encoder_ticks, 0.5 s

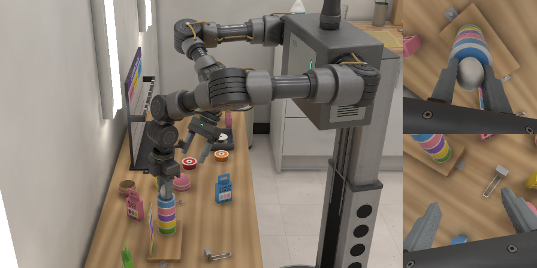R joints 91 10 -110 118 -62 -42 -17, 489 -13 197, 49 28 -83, 50 -87 0, 77. L joints 98 7 -127 72 -57 18 1, 607 138 166, 0 0 -100, -40 92 0, 30. Torso joints 890. Camera 769 1470 1089, -18 -86 -47, -98 21 -1
3078,2162,798,3396,1337,1570,1852,77,3160,2128,600,2866,1396,2251,2062,30,890

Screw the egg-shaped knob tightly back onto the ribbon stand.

3081,2163,800,3397,1335,1574,1854,77,3165,2127,589,2870,1409,2256,1329,18,888
